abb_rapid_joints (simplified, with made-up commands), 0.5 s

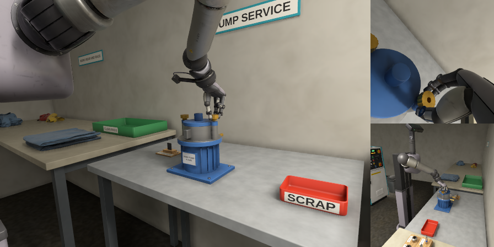R joints 129 59 33 121 54 47 -100, 488 -206 202, -1 -1 -100, 100 -7 -1, 22, tips 13 21 105, 21 55 105, 6 56 105, -8 36 47. Torso joints 823. Base. Camera -114 -596 292, 75 64 -15, 64 -76 -5
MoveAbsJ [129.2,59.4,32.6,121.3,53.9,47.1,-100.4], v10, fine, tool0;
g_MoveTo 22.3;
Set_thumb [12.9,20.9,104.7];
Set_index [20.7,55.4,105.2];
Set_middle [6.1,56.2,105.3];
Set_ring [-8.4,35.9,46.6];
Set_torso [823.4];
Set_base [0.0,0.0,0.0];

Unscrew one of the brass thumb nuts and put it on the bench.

MoveAbsJ [130.8,62.3,31.0,120.3,57.0,40.8,-112.8], v30, fine, tool0;
g_MoveTo 7.0;
Set_thumb [13.3,39.9,99.1];
Set_index [19.2,46.5,102.9];
Set_middle [5.1,47.3,101.9];
Set_ring [-8.3,35.9,46.5];
Set_base [-0.2,-0.1,0.0];
